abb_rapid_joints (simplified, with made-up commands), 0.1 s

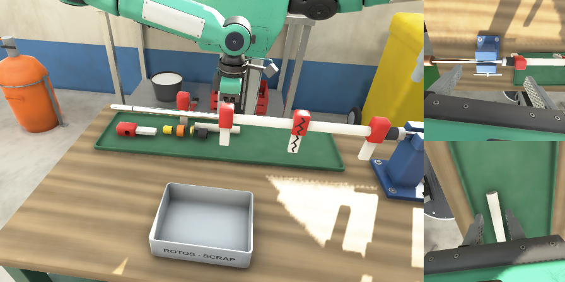R joints 99 8 -104 110 -87 75 1, 428 72 57, 1 0 -100, 99 17 1, 39. L joints 140 71 -125 102 107 -99 28, 507 474 264, 0 0 -100, 0 -100 0, 110. Torso joints 546. Camera 1035 193 454, -76 -21 -62, -29 96 3
T_ROB_R: MoveAbsJ [98.7,7.9,-104.2,109.6,-86.8,75.1,0.7], v10, fine, tool0;
T_ROB_R: g_MoveTo 38.6;
T_ROB_L: MoveAbsJ [140.1,71.2,-125.4,102.3,106.9,-99.3,27.6], v10, fine, tool0;
T_ROB_L: g_MoveTo 110.0;
Set_torso [545.8];

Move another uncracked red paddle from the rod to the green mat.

T_ROB_R: MoveAbsJ [101.7,10.2,-100.8,107.6,-82.2,78.5,-3.9], v300, fine, tool0;
T_ROB_L: MoveAbsJ [140.0,71.2,-125.4,102.2,106.9,-99.3,27.6], v10, fine, tool0;
